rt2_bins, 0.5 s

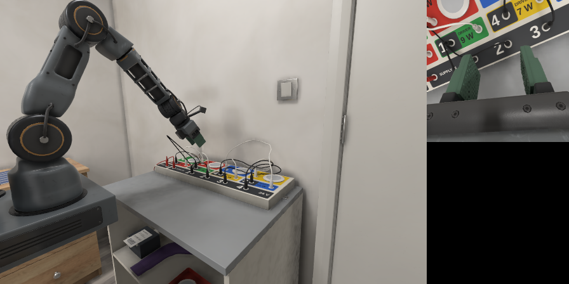R 563 -38 989, 58 -14 -80, -26 -97 -1, 54. Base. Camera -16 -639 1140, 74 65 -18, 66 -75 -3

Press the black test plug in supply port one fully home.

0 132 129 125 128 128 128 109 128 128 128
